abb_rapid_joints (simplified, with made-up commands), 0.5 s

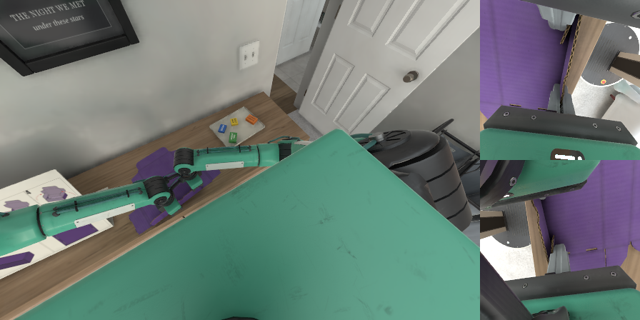R joints 33 19 -67 98 40 -89 -33, 451 -9 35, -1 10 -99, 99 15 0, 0. L joints 67 27 -116 105 57 -63 10, 415 92 15, 0 0 -100, -99 -15 0, 3. Torso joints 883. Base. Camera 109 -35 767, 41 -26 -87, -53 -85 0
T_ROB_R: MoveAbsJ [32.7,18.8,-66.9,97.5,40.2,-88.8,-33.3], v10, fine, tool0;
T_ROB_R: g_MoveTo 0.0;
T_ROB_L: MoveAbsJ [66.7,27.1,-115.8,105.0,57.1,-63.3,9.7], v10, fine, tool0;
T_ROB_L: g_MoveTo 2.6;
Set_torso [883.4];
Set_base [0.0,0.0,0.0];

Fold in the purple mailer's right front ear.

T_ROB_R: MoveAbsJ [33.9,18.9,-64.2,95.3,44.2,-86.2,-36.8], v30, fine, tool0;
T_ROB_R: g_MoveTo 0.1;
T_ROB_L: MoveAbsJ [66.0,27.0,-116.1,103.9,57.3,-62.4,8.8], v10, fine, tool0;
T_ROB_L: g_MoveTo 0.0;
Set_base [0.0,0.1,0.0];
